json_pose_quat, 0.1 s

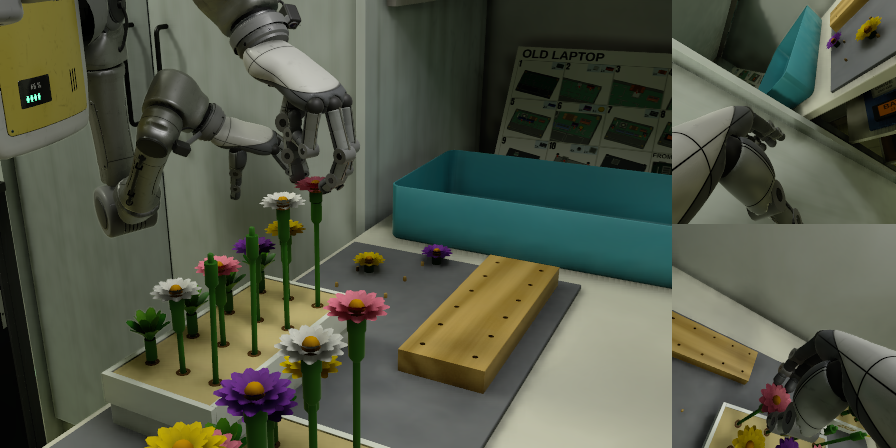R 586 -231 230, 0 0 -100, 87 -50 0, 33, tips 14 23 134, 26 73 136, 6 73 136, -11 47 60. L 396 207 71, 11 37 -92, -95 -24 -21, 104, tips 9 10 133, 25 -112 135, 6 -113 135, -11 -113 131. Base. Camera 769 -1013 459, -19 92 -34, 98 20 -1
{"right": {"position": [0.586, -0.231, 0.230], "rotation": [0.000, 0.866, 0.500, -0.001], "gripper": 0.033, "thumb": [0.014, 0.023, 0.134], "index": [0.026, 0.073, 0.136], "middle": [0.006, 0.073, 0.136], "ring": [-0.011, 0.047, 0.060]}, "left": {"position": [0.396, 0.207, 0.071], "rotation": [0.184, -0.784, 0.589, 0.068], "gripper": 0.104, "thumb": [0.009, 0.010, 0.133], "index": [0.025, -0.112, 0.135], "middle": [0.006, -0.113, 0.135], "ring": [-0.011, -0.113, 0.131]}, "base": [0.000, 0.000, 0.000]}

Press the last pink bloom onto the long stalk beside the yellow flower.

{"right": {"position": [0.586, -0.231, 0.221], "rotation": [0.001, 0.866, 0.499, -0.001], "gripper": 0.018, "thumb": [0.016, 0.047, 0.128], "index": [0.024, 0.059, 0.132], "middle": [0.006, 0.065, 0.133], "ring": [-0.012, 0.047, 0.060]}, "left": {"rotation": [0.184, -0.784, 0.589, 0.069]}}
